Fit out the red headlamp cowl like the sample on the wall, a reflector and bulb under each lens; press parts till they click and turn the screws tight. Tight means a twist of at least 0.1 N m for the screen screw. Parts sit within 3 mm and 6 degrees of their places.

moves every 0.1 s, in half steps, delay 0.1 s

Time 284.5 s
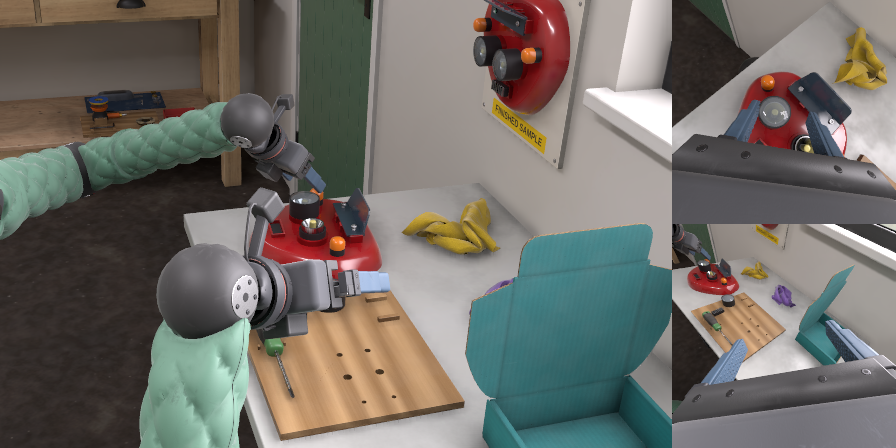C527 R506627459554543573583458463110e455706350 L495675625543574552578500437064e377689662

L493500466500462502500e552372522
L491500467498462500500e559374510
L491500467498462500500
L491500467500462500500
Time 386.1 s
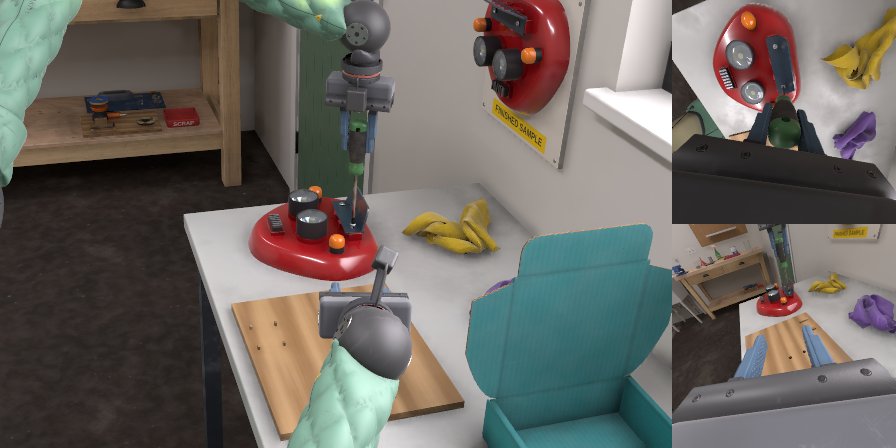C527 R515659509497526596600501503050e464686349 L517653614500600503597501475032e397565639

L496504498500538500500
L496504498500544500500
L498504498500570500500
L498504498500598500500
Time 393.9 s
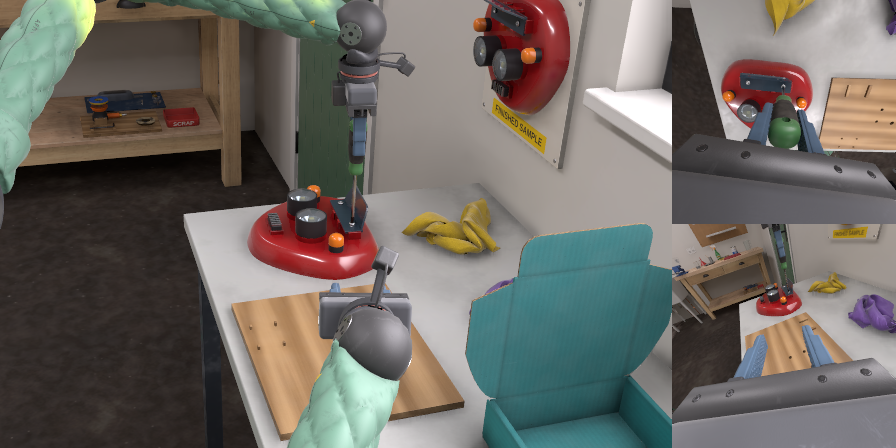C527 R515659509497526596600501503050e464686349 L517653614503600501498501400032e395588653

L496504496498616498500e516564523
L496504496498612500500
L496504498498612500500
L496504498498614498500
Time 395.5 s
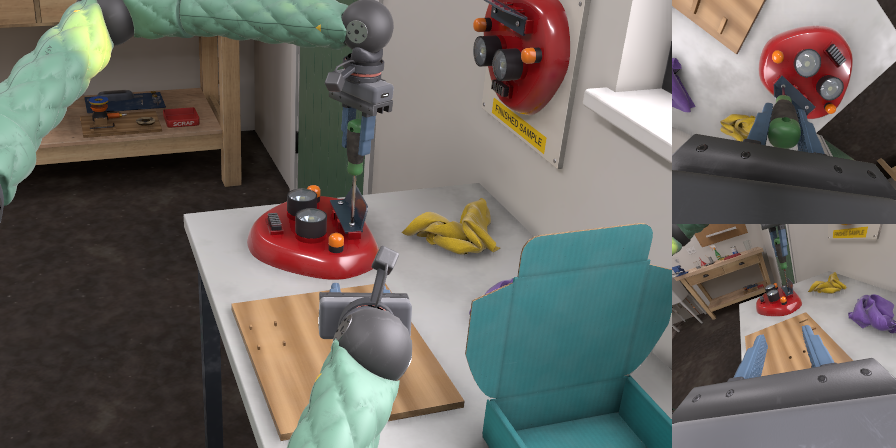C527 R515659509497526596600501503050e464686349 L517653614496600499442498581032e400607660

L498504498498572498500
L498504498498528498500
hold
hold
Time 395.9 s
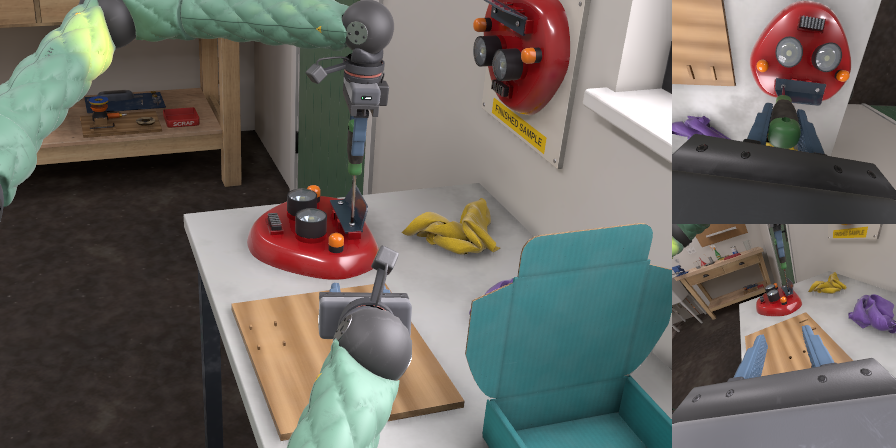C527 R515659509497526596600501503050e464686349 L516653614496600501490499599032e401609660

L498494496498486496500e508500497
L498486496498466496500
L498484496498434498500
L498486496500410498500e506482494
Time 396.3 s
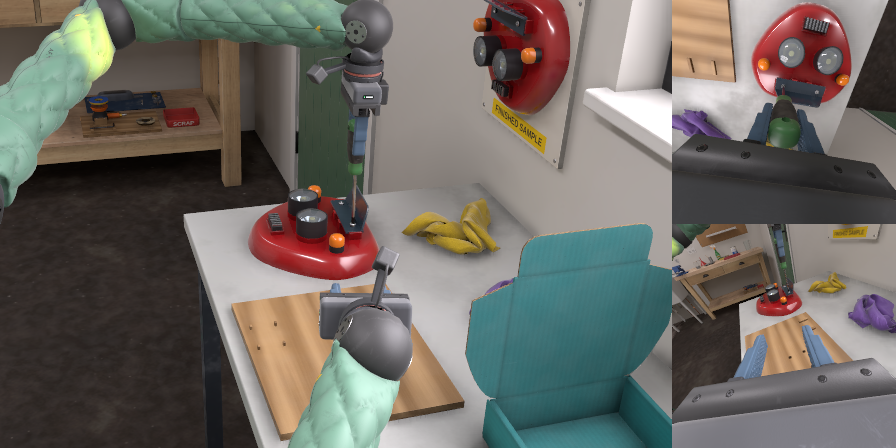C527 R515659509497526596600501503050e464686349 L517653614497600500479500598032e400610660

L498492496500400500500e506482494
L498496498500396500500e507478491
L498496500500396500500
L498496498500396500500
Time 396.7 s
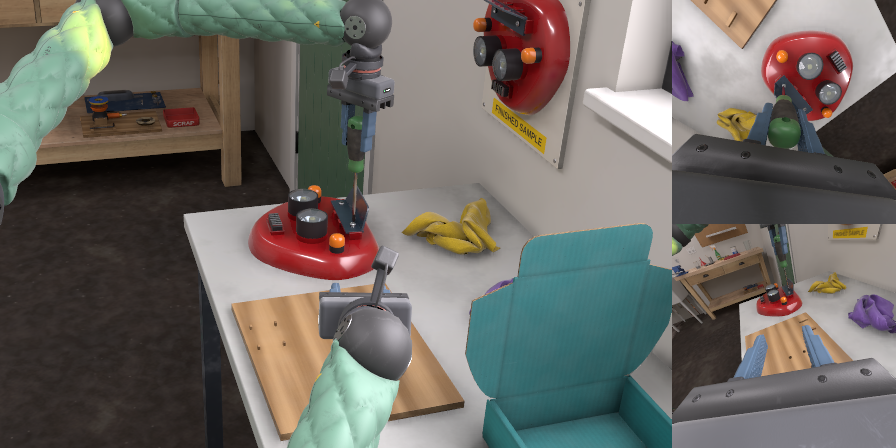C527 R515659509497526596600501503050e464686349 L517652614498600498426500567032e399607660

L496496498500396500500
L496494498500396500500
L498496500500398500500e505474490
L498496500500394500500
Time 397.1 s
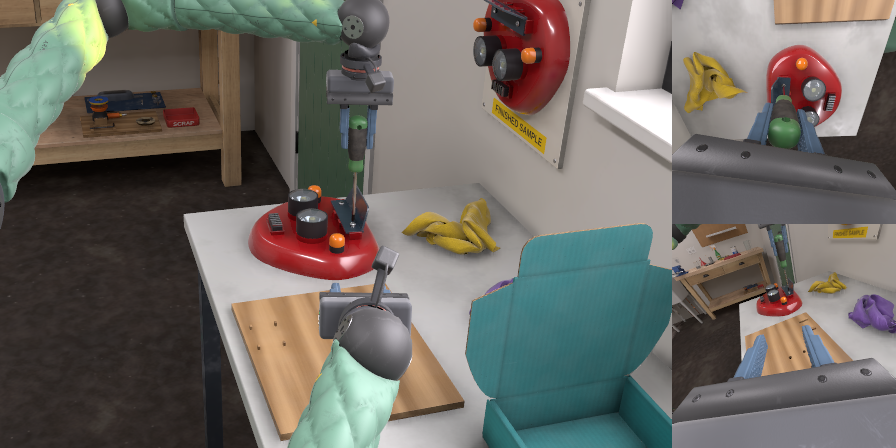C527 R515659509497526596600501503050e464686349 L517652614500600497401500488032e397603659

L498498500500394500500
L496494500500396498500
L496494500500394498500
L496494500500396500500
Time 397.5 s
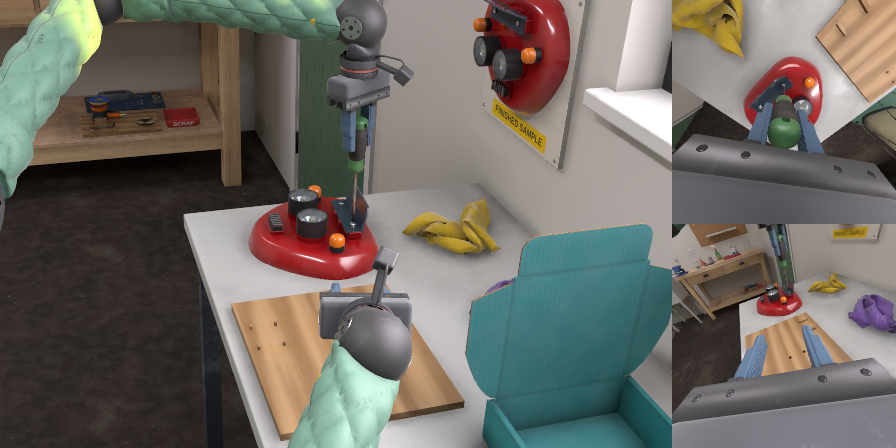C527 R515659509497526596600501503050e464686349 L517652614503600498438500422032e395597657

L496494500500396500500e510450475
L496496500500394500500
L496496500500396500500
L496496500500398500500
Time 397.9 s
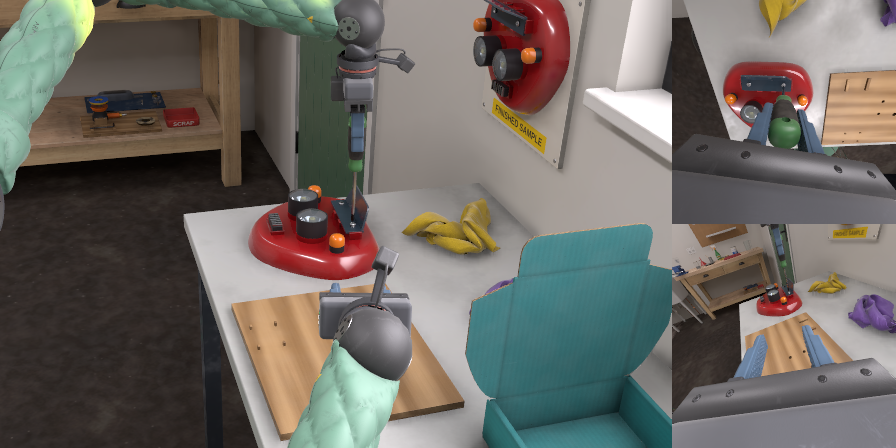C527 R515659509497526596600501503050e464686349 L517652615504600500511500401032e394587653

L496496500500396500500
L496496498500394500500
L496494498500398500500
L494494498502396500500e525442454
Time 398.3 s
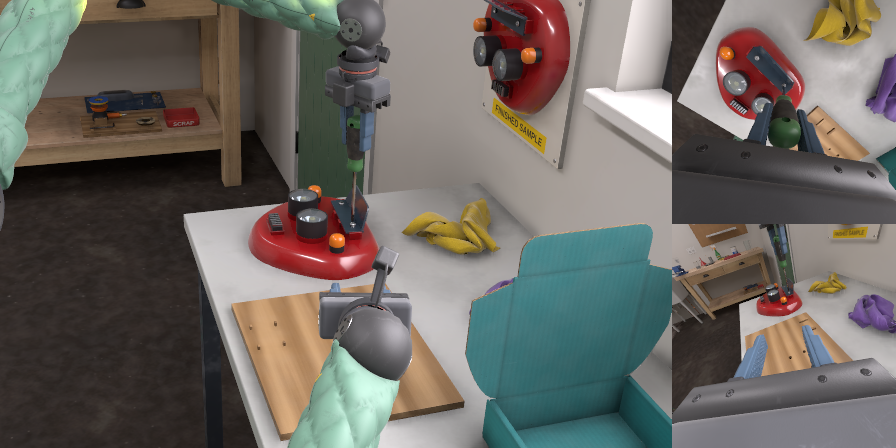C527 R515659509497526596600501503050e464686349 L517652615502600502577500436032e394573645

L494494500502396500500
L496494498500402500500
L496496498500438500500
L496496498500478500500
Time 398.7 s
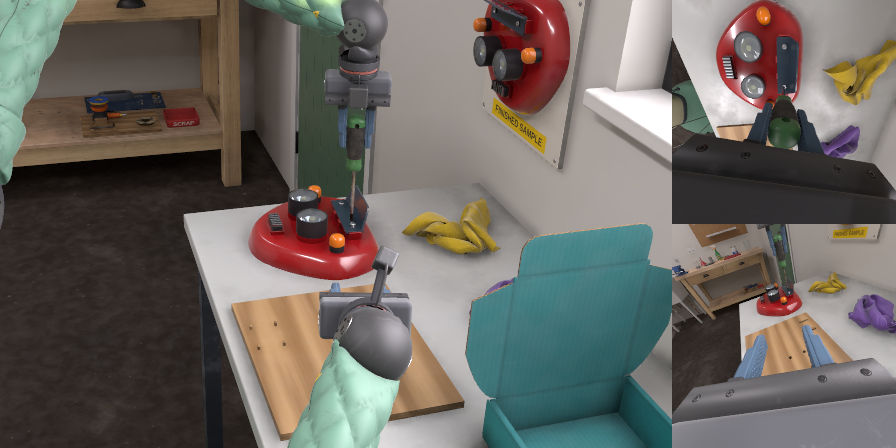C527 R515659509497526596600501503050e464686349 L516651615500600504600500507032e396560635

hold
hold
L500496498
L504498498
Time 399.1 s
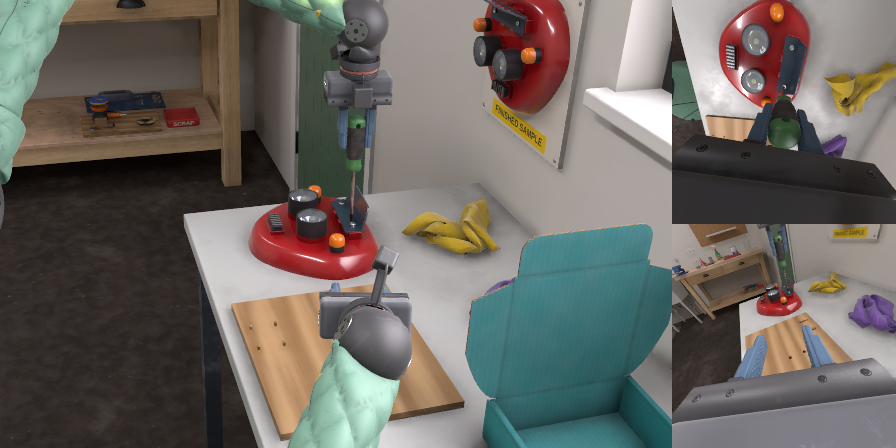C527 R515659509497526596600501503050e464686349 L516652615499600503599500517032e396559634

L502506498
L500512498500508500500
L498508498500546500500
L498504498500588500500
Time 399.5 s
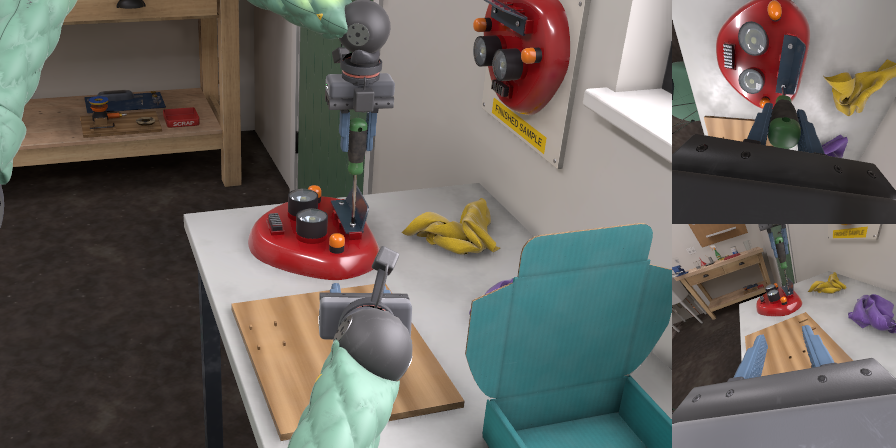C527 R515659509497526596600501503050e464686349 L517653615499600503599500516032e397559634

L498504500498610500500
L498504498498614500500
L498504498498614500500
L498504496498612500500
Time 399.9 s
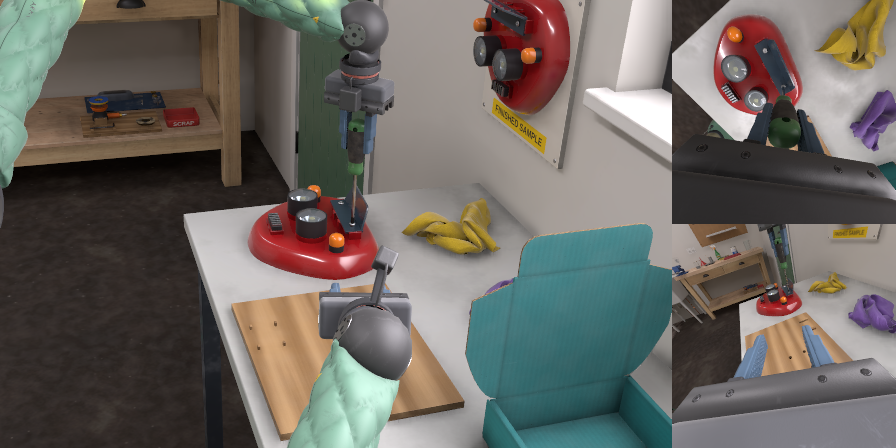C527 R515659509497526596600501503050e464686349 L517653615501600504583501445032e395572644

L498504496498614500500
L498504496498614498500
L498504496498614498500
L498504496498616498500
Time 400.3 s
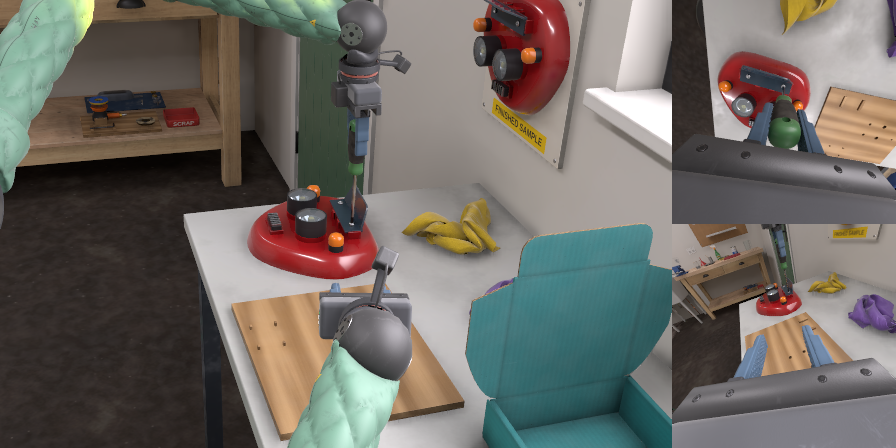C527 R515659509497526596600501503050e464686349 L517653615503600502516501401032e395585652

L498504496498616500500
L498504496498616500500
L498504496498614498500
L496504498498612498500e519548513
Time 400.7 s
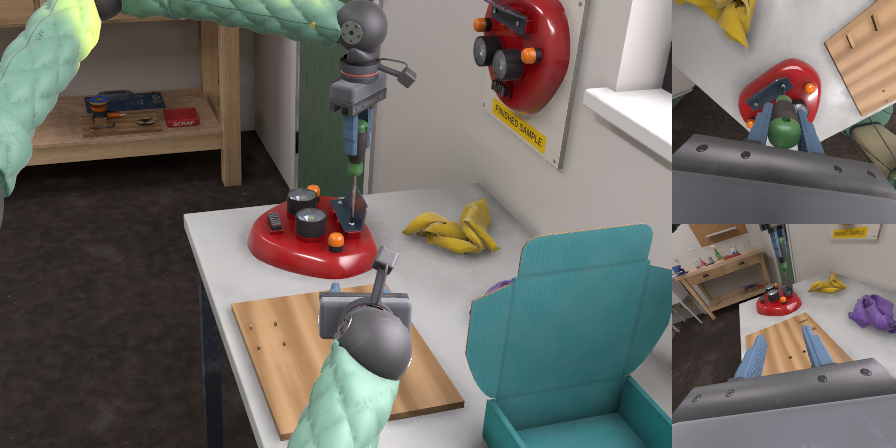C527 R515659509497526596600501503050e464686349 L517653614501600499436500423032e396596657

L496504498498614498500
L498504498498614498500
L498504498498614498500
L498504498498614498500
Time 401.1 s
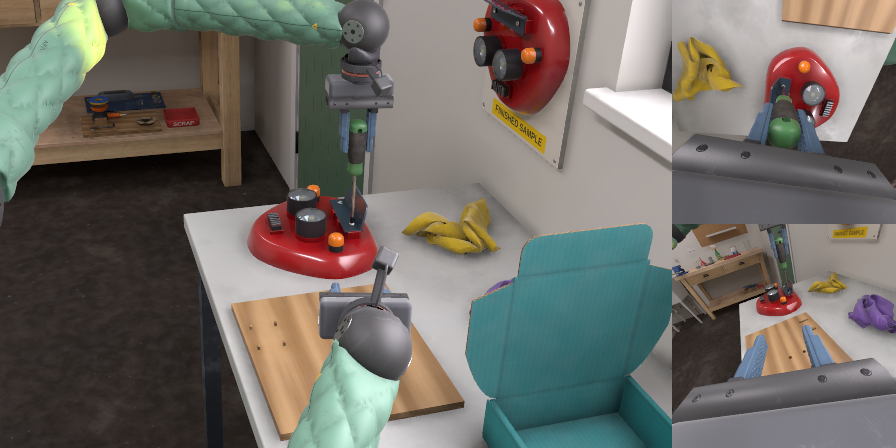C527 R515659509497526596600501503050e464686349 L517653614499600498400499495032e398604659

L498504498498616496500
L498504500498614496500
L498504500498612496500e514522503
L500504498498606496500
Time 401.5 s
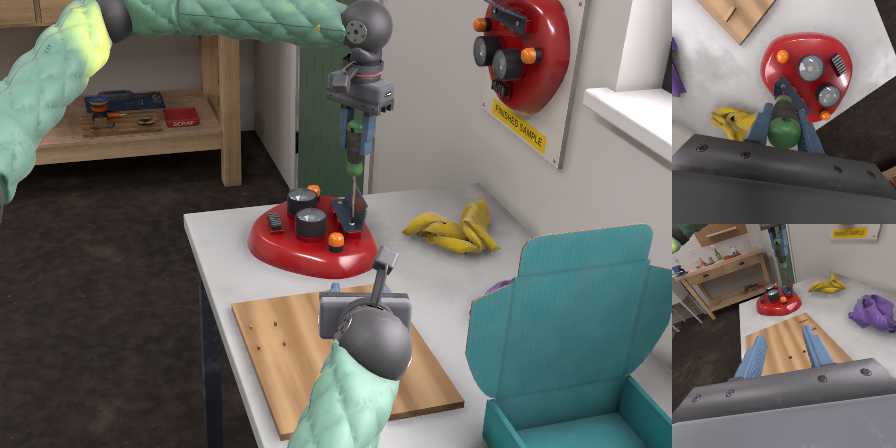C527 R515659509497526596600501503050e464686349 L517653614496600499429498571032e400607659

L500504498498566496500
L498504498498526498500
L498504498498506498500
hold
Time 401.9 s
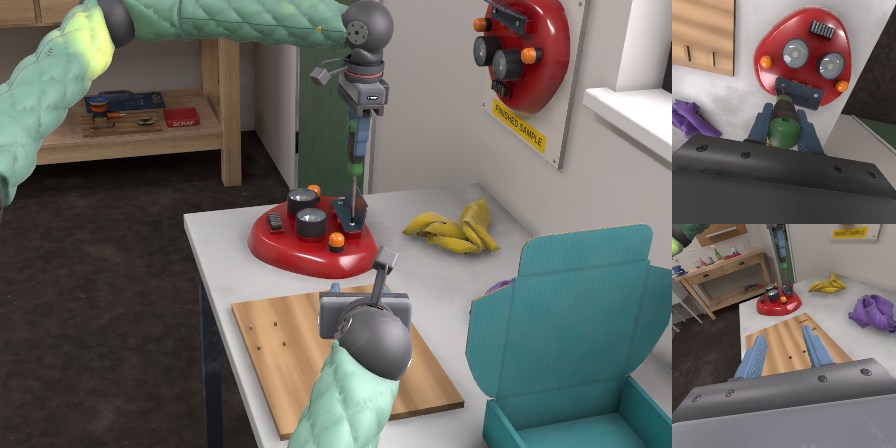C527 R515659509497526596600501503050e464686349 L517653615496600500472499596032e401609660

L498502496498498498500
L498494496498484498500
L498486496498466498500
L498484496498436498500
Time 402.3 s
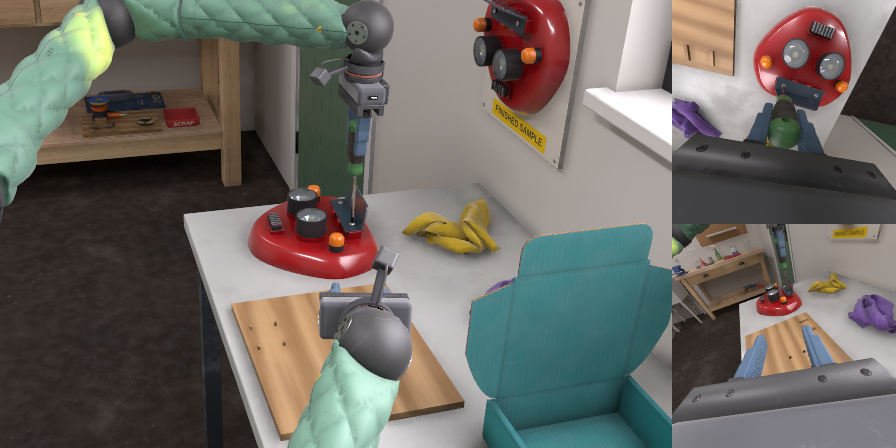C527 R515659509497526596600501503050e464686349 L517653615496600500469499595032e401609660

L496488496500410498500e502488496
L496492498500398498500
L498494500500398500500
L498496500500396500500
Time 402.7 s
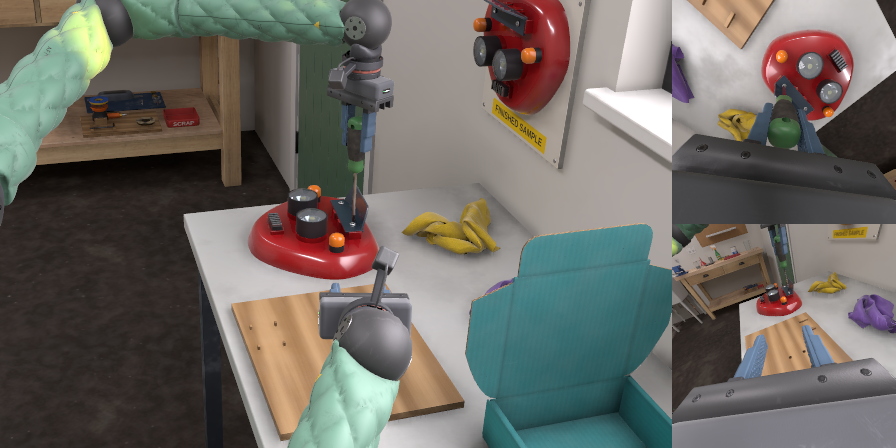C527 R515659509497526596600501503050e464686349 L517652614498600497421500561032e399608660

L498496498500396500500
L498496498500396500500e503476492
L498496500500394500500
L496496500500396500500
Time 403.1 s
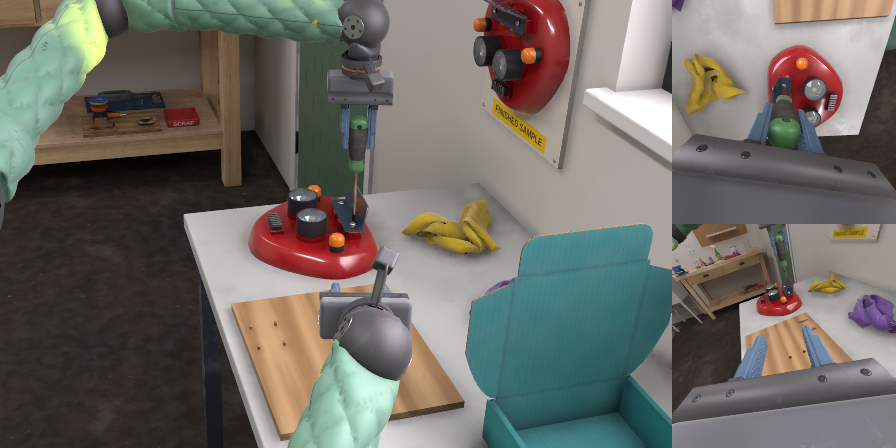C527 R515659509497526596600501503050e464686349 L517652614500600497401500489032e397604659

L496496500500396500500
L496494500500394500500
L498494500500396500500
L498496500500396500500
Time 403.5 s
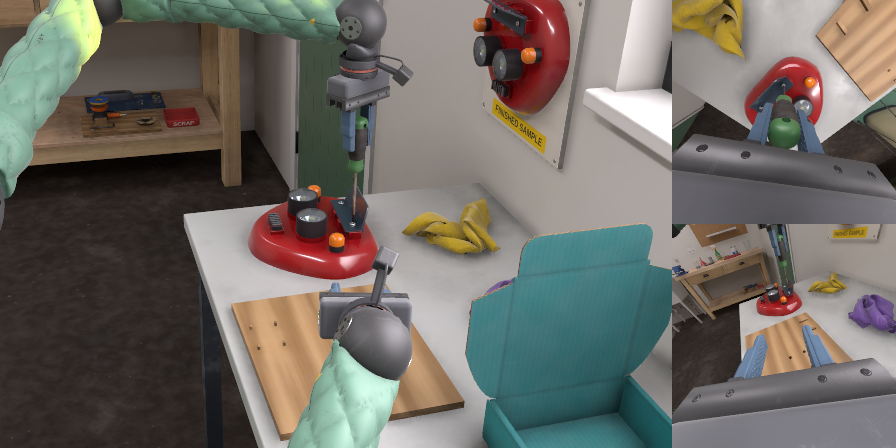C527 R515659509497526596600501503050e464686349 L517652615502600498437500423032e395597657

L496496500502396500500e508454477
L496494500502398500500
L496494500500396500500
L496494500500394500500
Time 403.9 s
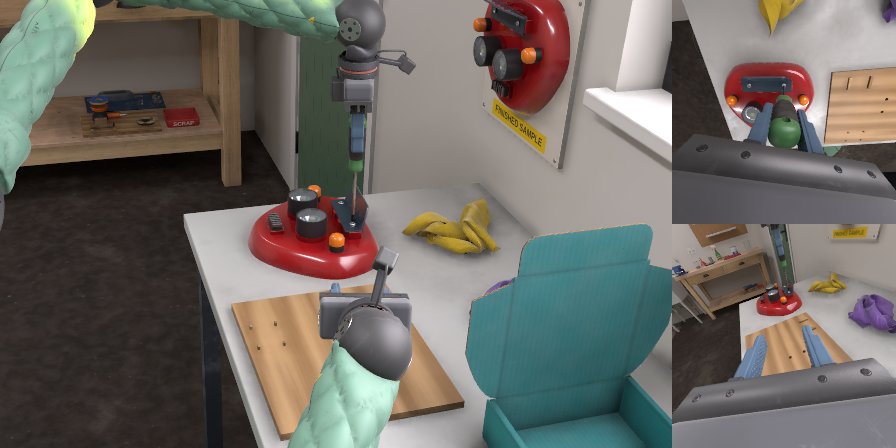C527 R515659509497526596600501503050e464686349 L517652615503600501508500400032e394587653

L496496500500396500500
L494496498500396500500
L494496498500394500500
L496494498502398500500
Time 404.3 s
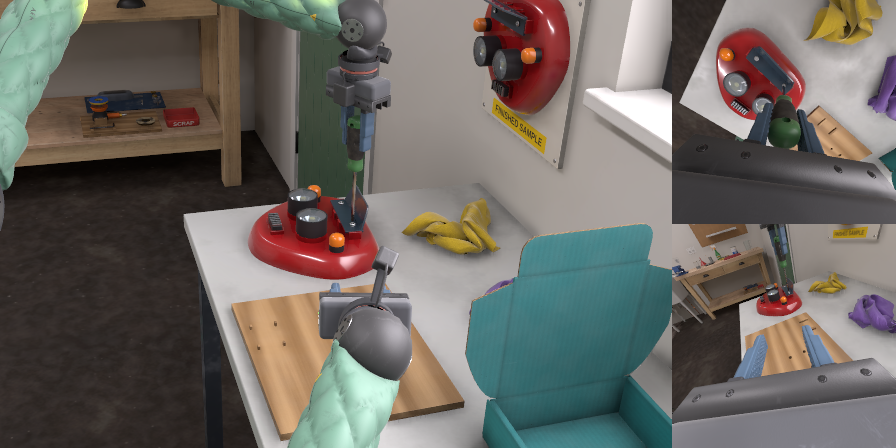C527 R515659509497526596600501503050e464686349 L517652615502600502576500435032e394574646

L496494500502398500500
L496494498500394500500
L496496498500404500500
L496496498500440500500
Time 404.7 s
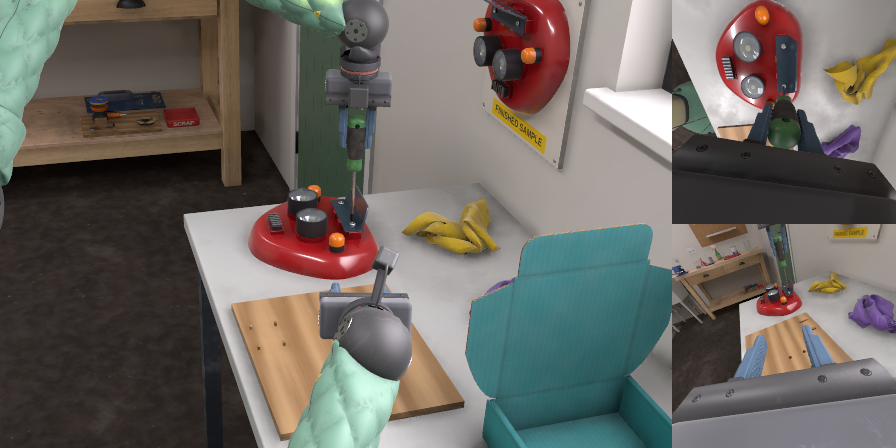C527 R515659509497526596600501503050e464686349 L516652615499600503600500507032e396560635

hold
hold
L498496500
hold
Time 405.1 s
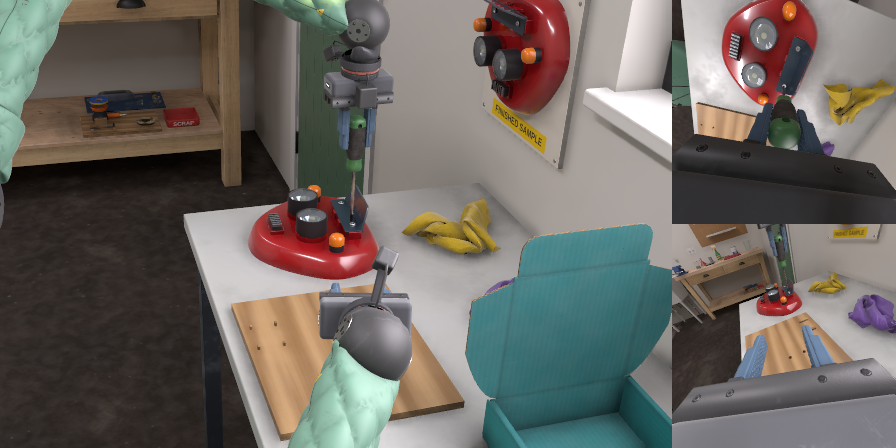C527 R515659509497526596600501503050e464686349 L516652615498600503594501533032e397555631

hold
hold
L498494498
hold
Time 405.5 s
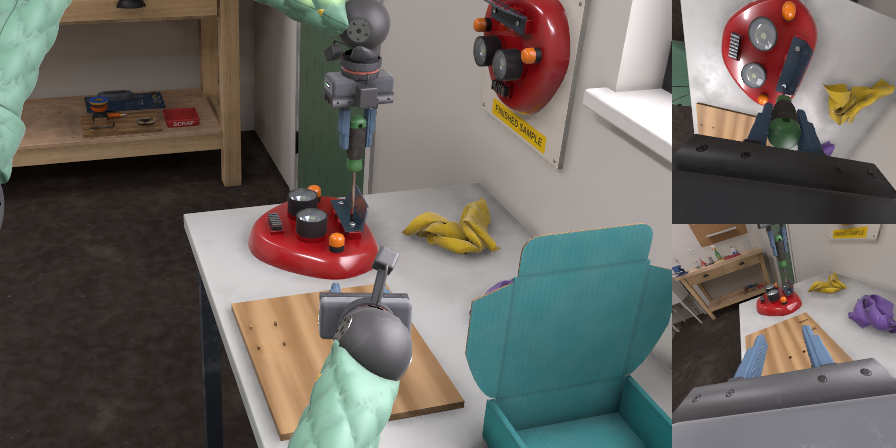C527 R515659509497526596600501503050e464686349 L516652615498600503594501533032e397555631

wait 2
L498496498
L500500498
L500508498
L498512498500506500500
L498508498500544500500
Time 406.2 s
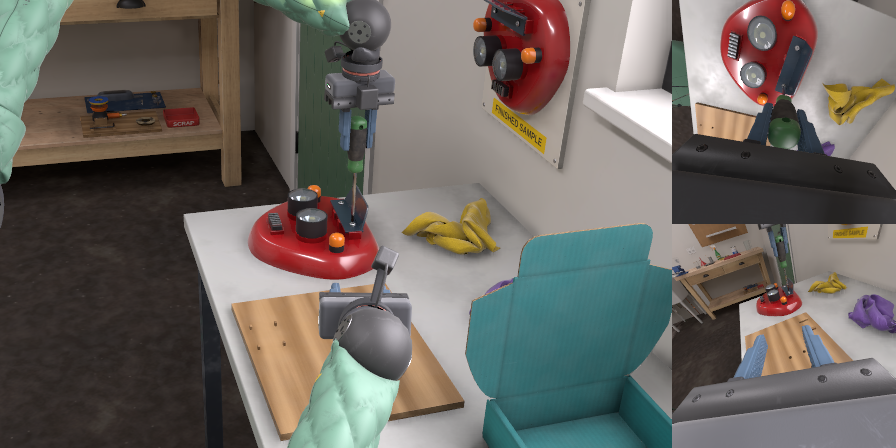C527 R515659509497526596600501503050e464686349 L517653615498600503594501533032e398556631

L498504498500588500500
L498504498500610500500
L498504498498614500500
L498504498498614500500
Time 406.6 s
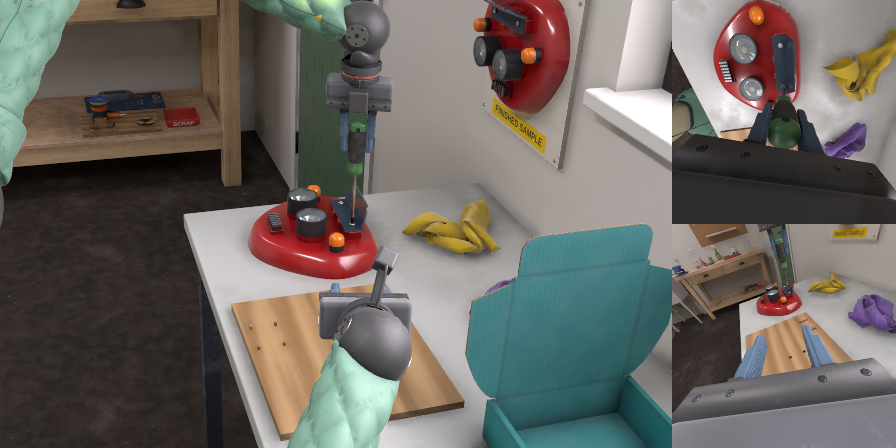C527 R515659509497526596600501503050e464686349 L517653615500600504598501481032e396564638

L498504496498616498500e508586554
L498504496498616498500
L498504496498614498500
L498504496496614500500
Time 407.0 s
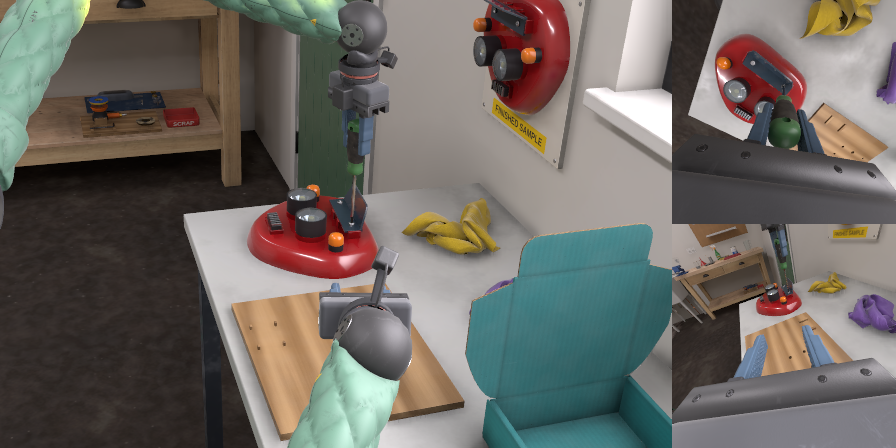C527 R515659509497526596600501503050e464686349 L517653615502600503560502420032e395579649

L498504496496614500500
L498504494496616500500
L498504494498614498500
L496504496498614498500
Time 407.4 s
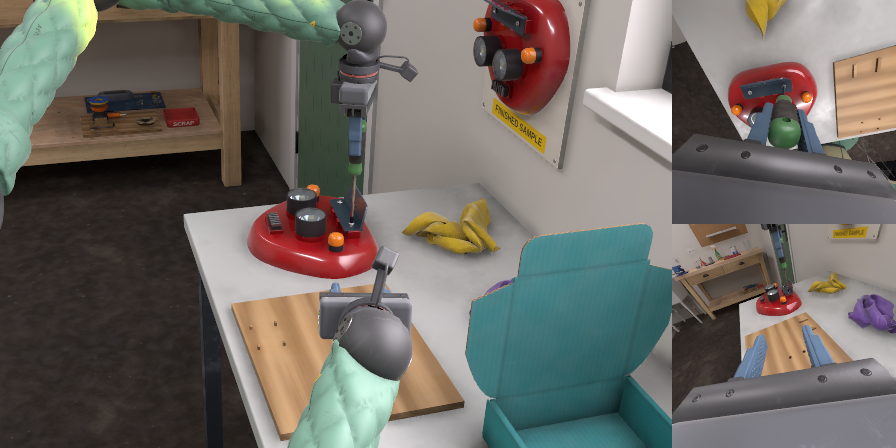C527 R515659509497526596600501503050e464686349 L517653615502600500470501405032e395592655

L496504496498616500500
L498504498498614500500
L498504498498612498500
L496504498498614498500
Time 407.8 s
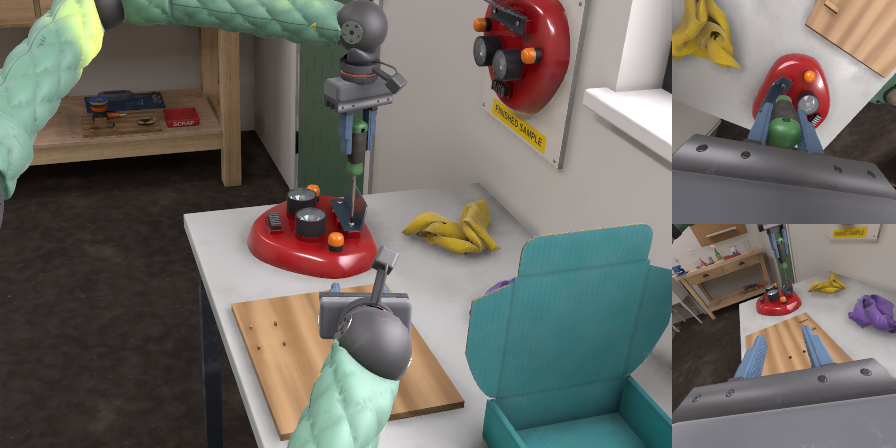C527 R515659509497526596600501503050e464686349 L517653615501600499414500449032e397601658

L496504498498614498500e517532507
L498504498498616498500
L498504498498614498500
L498504498498614496500
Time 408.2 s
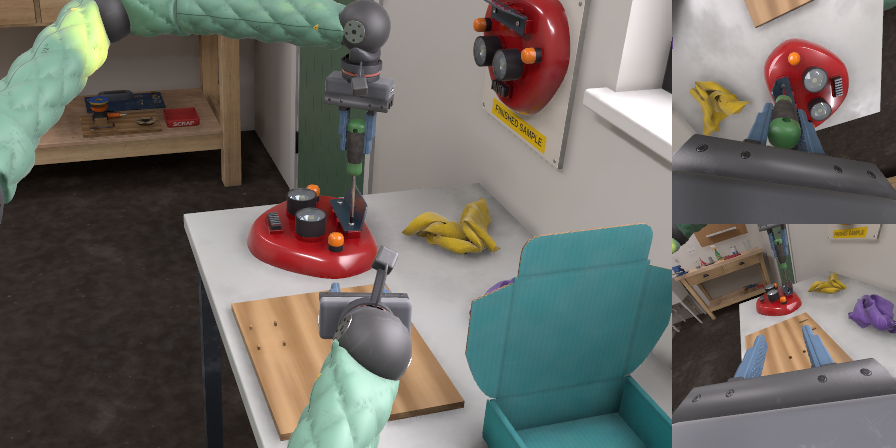C527 R515659509497526596600501503050e464686349 L517654615498600498404499529032e399606660

L498504498498606496500
L498504498498568496500
L498504496498526498500
hold
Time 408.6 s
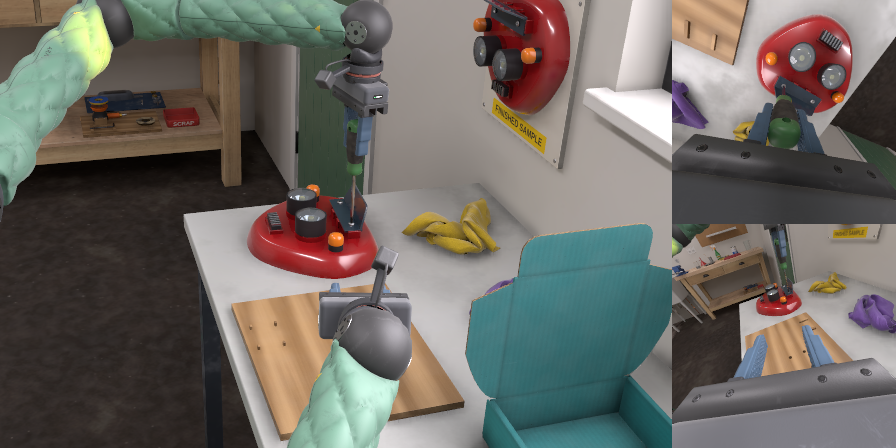C527 R515659509497526596600501503050e464686349 L516654615497600499455499589032e400609660

hold
L498494496498486498500
L498484496498466496500
L498482496498434496500e504490496
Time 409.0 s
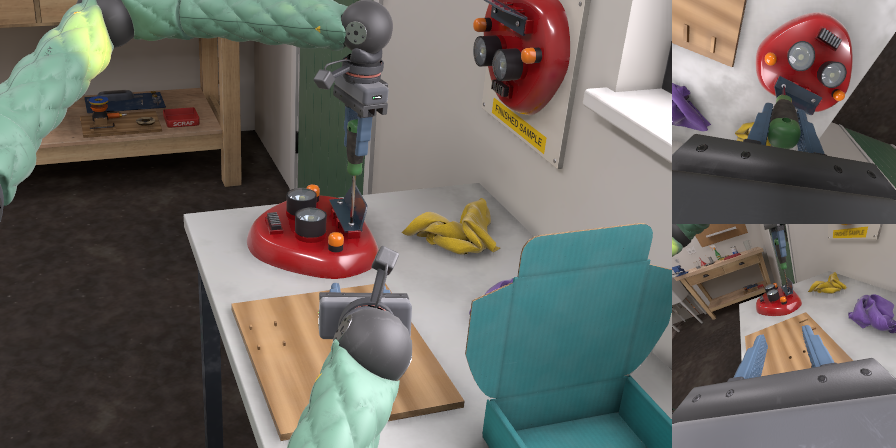C527 R515659509497526596600501503050e464686349 L517654615496600500456499590032e400608660

L496486496500410498500e506484494
L496494498500400500500e505478492
L498496498500396500500
L498496498500394500500
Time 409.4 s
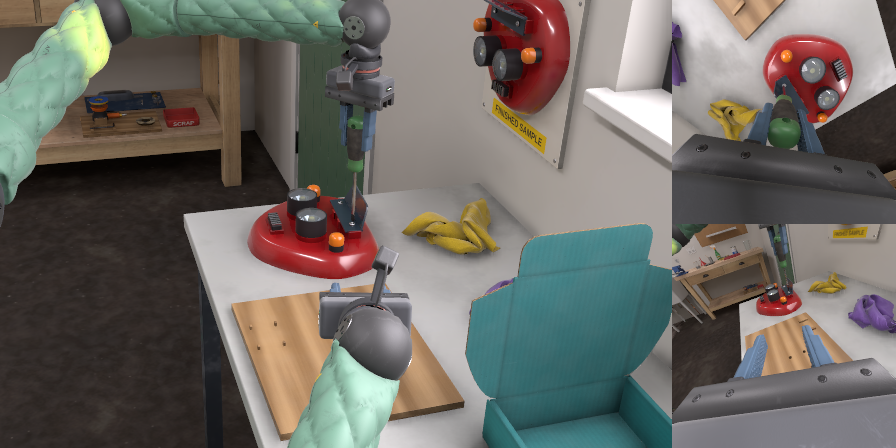C527 R515659509497526596600501503050e464686349 L517652615499600498412500548032e399607660

L498496500500394500500
L498496500500396500500e503472490
L496494500500396500500
L496496500500396500500
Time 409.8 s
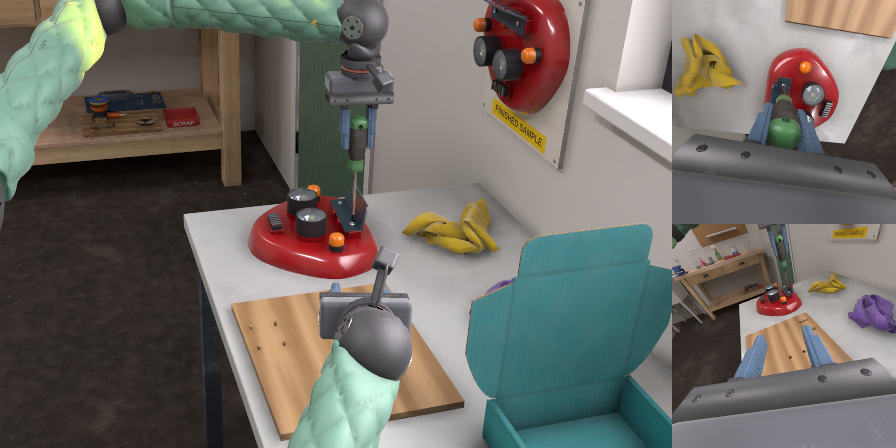C527 R515659509497526596600501503050e464686349 L517652615501600497404500471032e397602659

L498494500500396500500
L498494500500396498500
L496496500500394500500e506456479
L496496500500396500500
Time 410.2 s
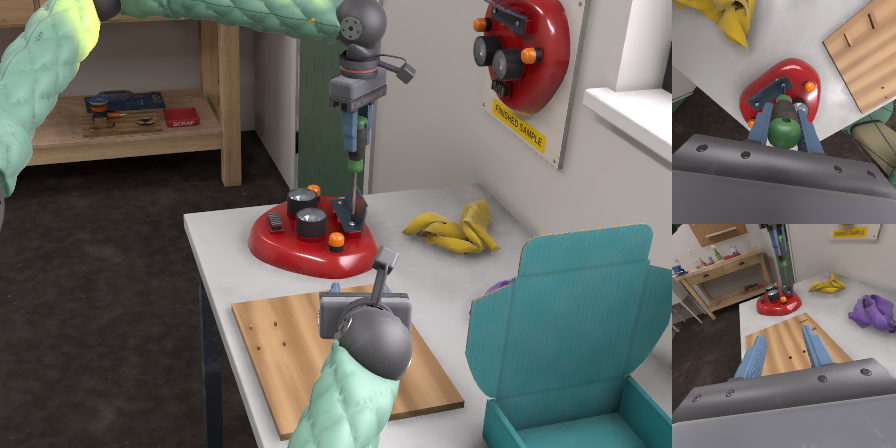C527 R515659509497526596600501503050e464686349 L517652615502600498443500418032e395595656

L496496500502398500500
L496494500502394500500
L496494498500396500500
L496496498500398500500
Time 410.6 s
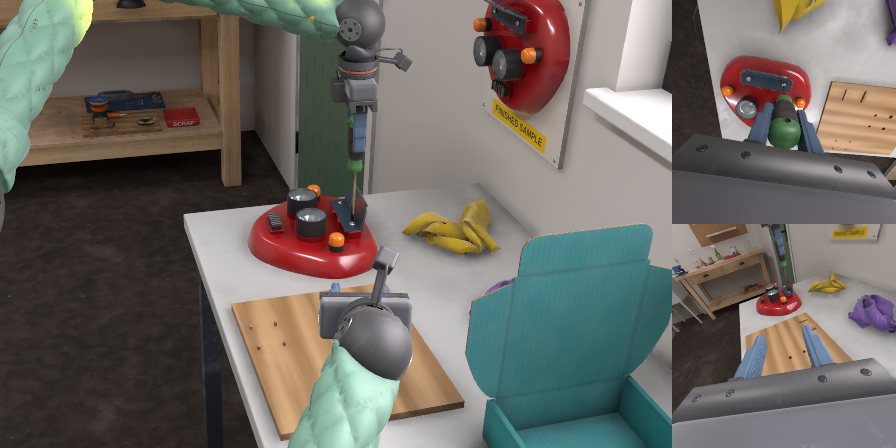C527 R515659509497526596600501503050e464686349 L517652616503600501527500404032e394583651

L496496500500398500500e519448464
L496496500500394500500
L494496498500396500500
L494494498502396500500
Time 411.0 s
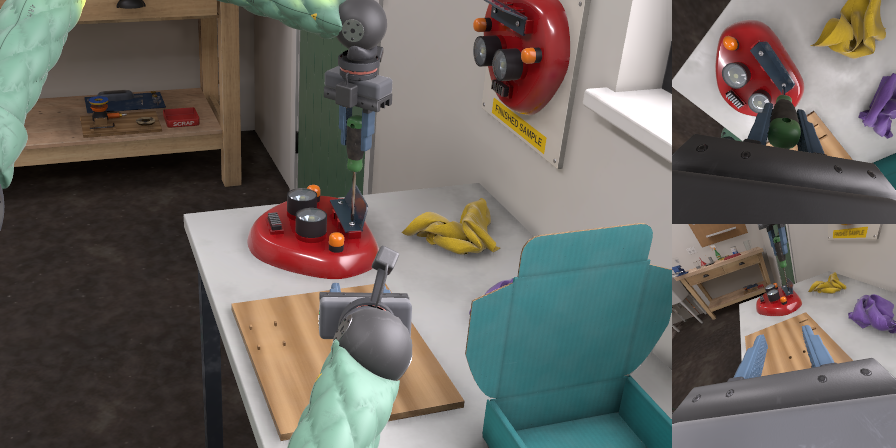C527 R515659509497526596600501503050e464686349 L517652616501600502586500449032e394571644

L496492498502396500500
L496494498500398500500
L496496498500404500500
L496496500500438500500
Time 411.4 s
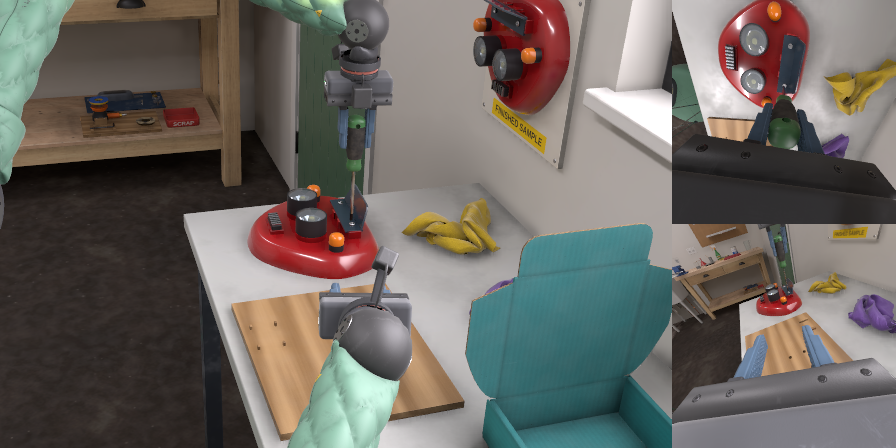C527 R515659509497526596600501503050e464686349 L516652616499600503597501524032e397557632

hold
hold
L498496498500500498500
hold
